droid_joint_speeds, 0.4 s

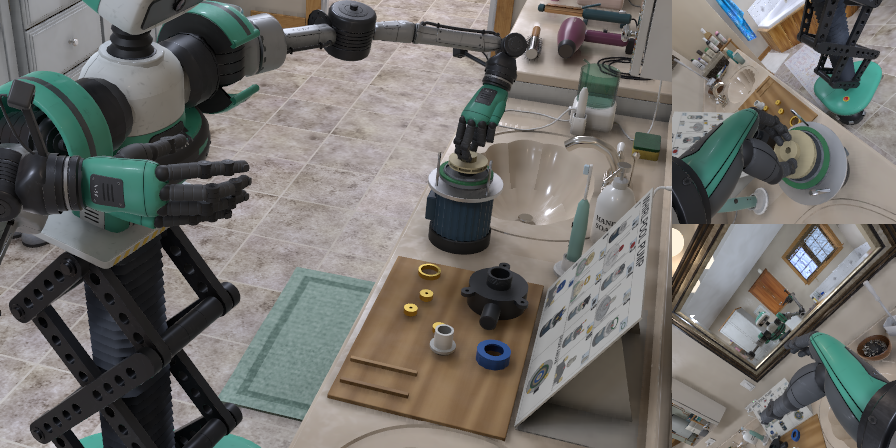R joints 20 51 40 117 -80 67 -112, 426 -334 585, 31 95 -4, 95 -31 6, 96, tips 15 -12 123, 21 106 124, 4 106 125, -13 107 122, -28 104 102. L joints 94 71 -99 41 129 -104 -120, 403 573 209, -2 0 -100, 4 100 0, 28, tips 16 -25 124, 24 -68 125, 6 -68 126, -10 -43 56, -22 -42 51. Torso joints 285. Base. Camera 1016 -1106 1077, -41 75 -51, 87 50 4

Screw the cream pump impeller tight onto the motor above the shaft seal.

[0.00, 0.00, 0.00, 0.00, 0.00, 0.00, 0.00, 0.00, 0.000, 0.000, 0.000, 0.000, 0.000, 0.000, 0.000, 0.000, 0.000, 0.000, 0.000, 0.000, 0.000, 0.000, 0.000, -0.01, 0.55, 0.13, 0.76, 0.08, 0.72, 1.04, 0.61, 0.000, 0.016, 0.002, 0.000, -0.014, 0.000, 0.000, -0.018, -0.002, 0.000, 0.003, 0.003, -0.001, 0.000, 0.003, 0.000, 0.000, 0.000, 0.000]
